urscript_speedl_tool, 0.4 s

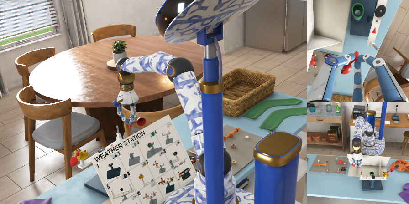R -183 799 1493, -5 100 -3, -50 0 87, 6, tips 0 -17 147, 7 4 146, -7 4 147. Base. Camera 1048, -4 43 90, 100 10 0

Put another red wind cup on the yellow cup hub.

speedl(in_tool([0.262, -0.038, -0.030, -0.01, 0.03, 0.12]), a=5)
rq_move(255)
set_thumb([0.000, 0.000, 0.000])
set_index([0.000, 0.000, 0.000])
set_middle([0.000, 0.000, 0.000])
set_base([0.000, 0.000, 0.000])
